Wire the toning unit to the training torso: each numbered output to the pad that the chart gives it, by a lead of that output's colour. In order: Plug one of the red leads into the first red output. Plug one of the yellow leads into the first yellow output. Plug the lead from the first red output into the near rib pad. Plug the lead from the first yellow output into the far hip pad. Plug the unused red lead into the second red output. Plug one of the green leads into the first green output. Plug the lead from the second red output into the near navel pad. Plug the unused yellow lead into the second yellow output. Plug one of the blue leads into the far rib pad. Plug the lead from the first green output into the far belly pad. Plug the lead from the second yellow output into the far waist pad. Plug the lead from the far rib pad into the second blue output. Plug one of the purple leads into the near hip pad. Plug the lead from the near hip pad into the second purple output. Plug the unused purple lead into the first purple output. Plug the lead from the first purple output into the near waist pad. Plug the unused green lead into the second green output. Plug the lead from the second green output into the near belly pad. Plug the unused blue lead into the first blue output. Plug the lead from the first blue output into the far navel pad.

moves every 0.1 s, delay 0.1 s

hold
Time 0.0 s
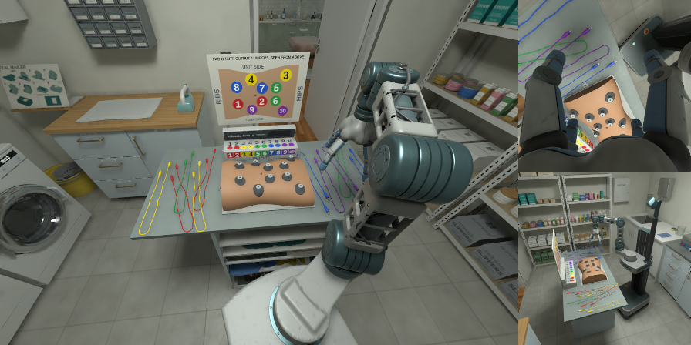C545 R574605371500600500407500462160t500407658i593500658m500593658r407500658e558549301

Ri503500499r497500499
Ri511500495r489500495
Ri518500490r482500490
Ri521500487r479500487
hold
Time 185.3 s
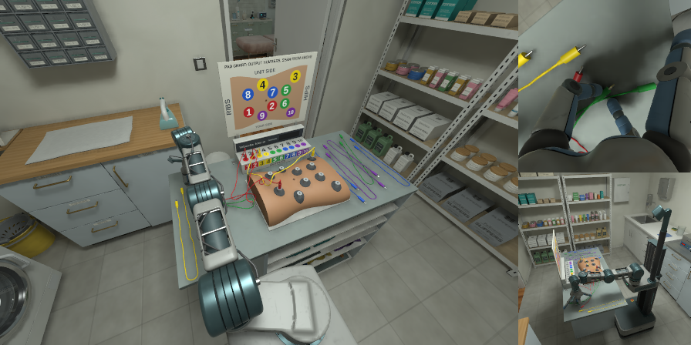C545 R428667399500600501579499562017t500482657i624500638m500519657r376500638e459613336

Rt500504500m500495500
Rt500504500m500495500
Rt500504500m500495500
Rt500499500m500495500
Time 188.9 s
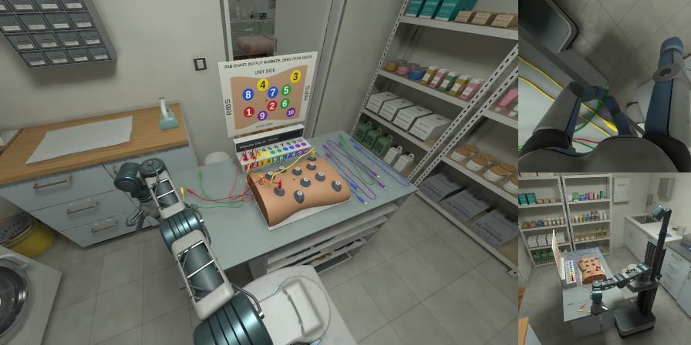C545 R407670352510599504462500592005t500487657i614500646m500512657r386500646e450616310

R506503502
R509501504
hold
hold
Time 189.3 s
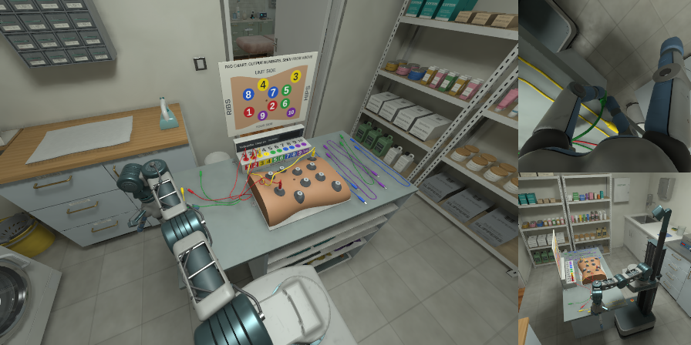C545 R408671353509599504461500592007t500487657i614500646m500513658r386500646e451616310

hold
R506500503t500508496m500487493r501500500
R505499503t500514492i498500501m500477486r502500501
R499495501500501500500t500516491i497500502m500475484r505500503
R493488499500501501500i495500503m500474484r507500505
R494473498498500505500t500516491i493500504m500474483r507500505
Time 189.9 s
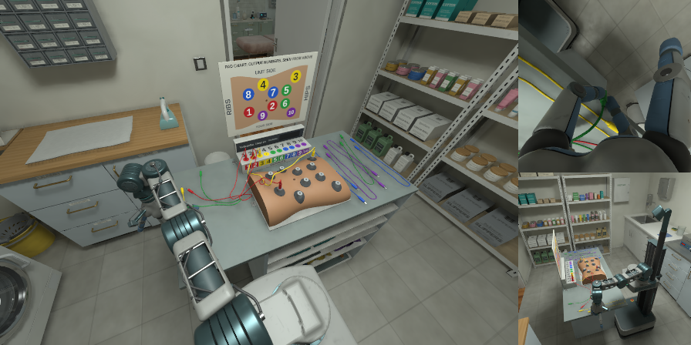C545 R407670353509600504462500592005t500488656i612500648m500512658r389500648e450614310

R501460501497499508500t500514492i493500505m500477486r507500504
R524461515497495507500t500511494i493500504m500481489r505500503
R544470528498492504500t500513493i493500504m500478487r504500502
R554478536499490501500t500515492i497500501m500476485r504500502
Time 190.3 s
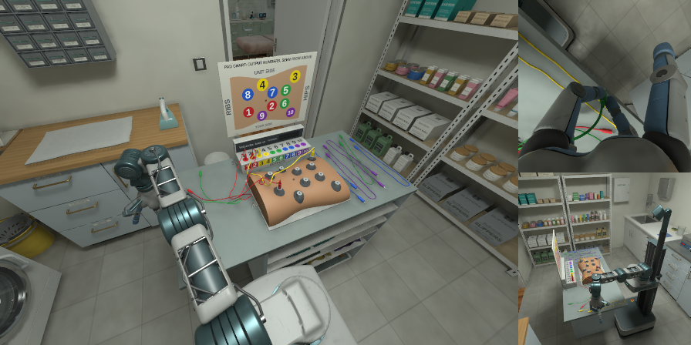C545 R412655356500600501457499590005t500488657i604500653m500512658r397500653e458598313

R556480536499489500500t500517490i497500502m500473482e530479515
R557480536499489499500t500519489i497500501m500470480r504500502e529480514
R557480536500489499500e528481517
R557481537500490500500t500518489r503500501e528482520
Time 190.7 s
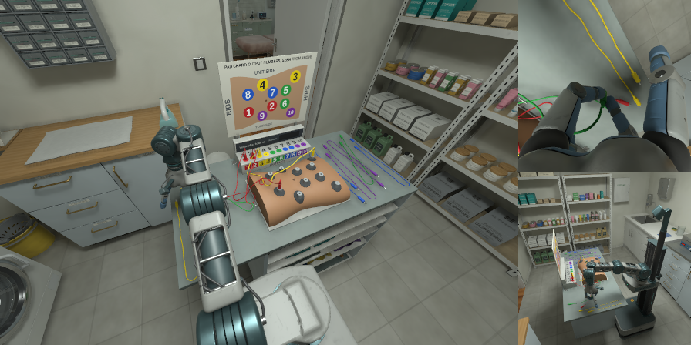C545 R436646371500600500443500582004t500489656i600500655m500512658r401500655e471589320

R557481537500490500500i498500501e527482521
R557481536500490499500
R556482537500490499500
R557484537500493500500
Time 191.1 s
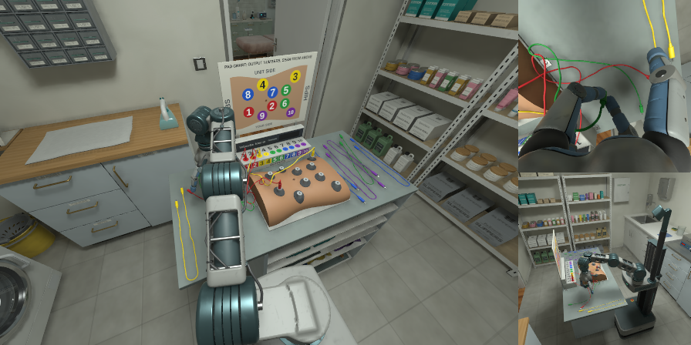C545 R460638387500600500431500573004t500489656i597500656m500512657r403500656e483581330

R558486537
R558488537501499500500
R558491537
R559495537
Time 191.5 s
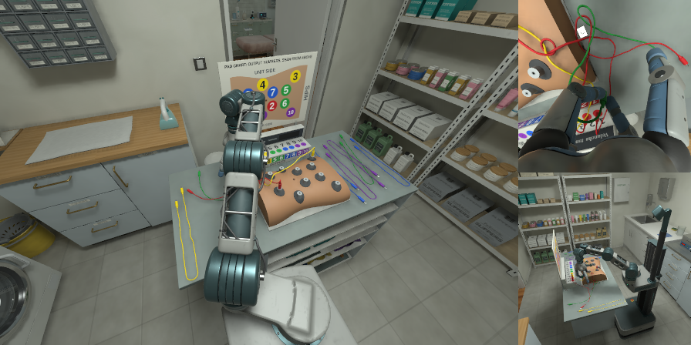C545 R484633403500600500428500569004t500489656i597500656m500512657r403500656e496576343

R559497538
R559499538
R559500538
R558500537
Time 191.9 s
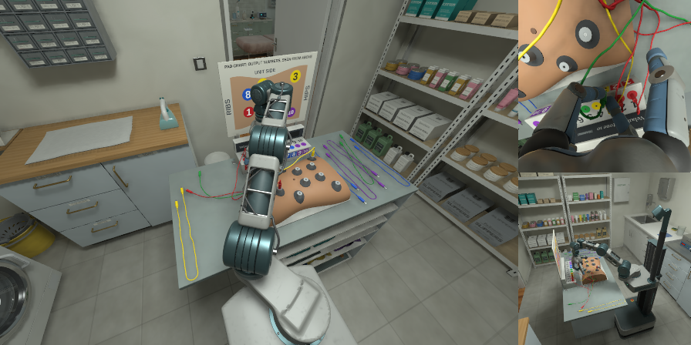C545 R509632419500600500428500569004t500489656i597500656m500512657r403500656e513575356

R554500536
R530499530
R501499522
R483499518
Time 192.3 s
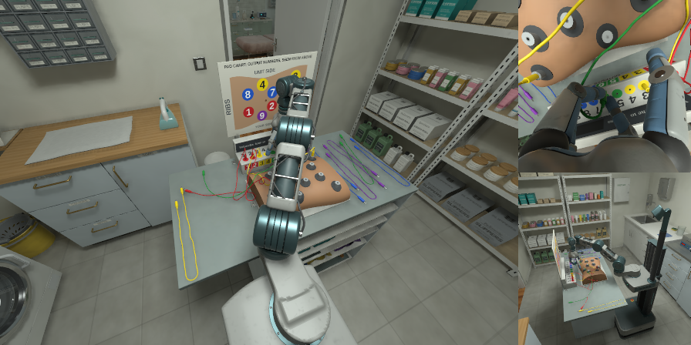C545 R526632432499600500428500569004t500489656i597500656m500512657r403500656e525575365

R479499519t500516490m500473482
R484503518t500511494i498500501m500481489r502500501e494500506
R488514512t500509496m500484491e490501503
R488521507502500499500t500511494i499500500m500480488r501500500e489500500
